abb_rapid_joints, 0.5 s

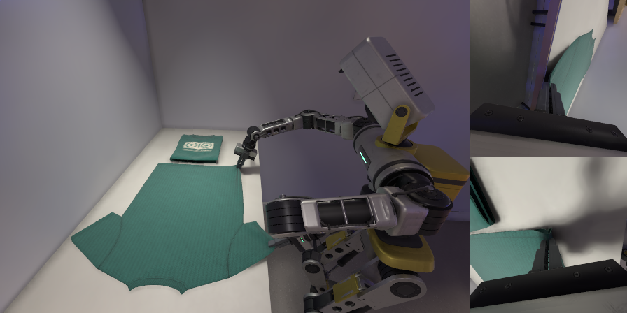R joints 74 52 -87 78 -103 60 -72, 573 -328 30, 33 6 -94, -93 -16 -33, 4. L joints 87 16 -142 135 15 -105 58, 354 139 27, 81 14 -58, 57 10 82, 3. Torso joints 387. Base. Camera 377 683 685, 18 -85 -50, -97 -22 2
T_ROB_R: MoveAbsJ [74.3,52.3,-87.2,77.7,-103.5,59.7,-71.9], vmax, fine, tool0;
T_ROB_R: g_MoveTo 4.2;
T_ROB_L: MoveAbsJ [87.3,16.0,-141.7,135.3,15.3,-105.0,58.2], vmax, fine, tool0;
T_ROB_L: g_MoveTo 3.0;
Set_torso [386.6];
Set_base [0.0,0.0,0.0];

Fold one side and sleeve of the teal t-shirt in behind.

T_ROB_R: MoveAbsJ [74.2,52.2,-87.3,77.6,-103.5,59.5,-71.9], vmax, fine, tool0;
T_ROB_R: g_MoveTo 1.1;
T_ROB_L: MoveAbsJ [87.4,16.1,-141.6,135.2,15.3,-104.8,58.1], vmax, fine, tool0;
T_ROB_L: g_MoveTo 1.9;
Set_base [-115.6,0.0,0.0];
